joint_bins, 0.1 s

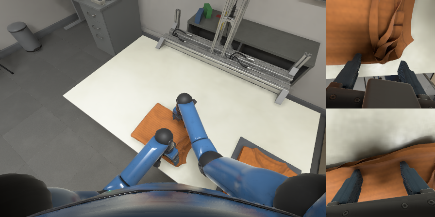R joints -14 17 74 -1 -92 -126, 528 -106 24, 0 -1 -100, -65 -76 1, 74. L joints -41 -4 104 11 -100 2, 302 -36 48, -12 -14 -98, -64 -74 19, 75. Torso joints 697. Base. Head 0 58. Camera 99 0 858, 53 0 -85, 0 -100 0

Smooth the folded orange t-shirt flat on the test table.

128 128 126 128 130 128 202 128 128 128 128 128 128 203 128 128 128 128 128 128
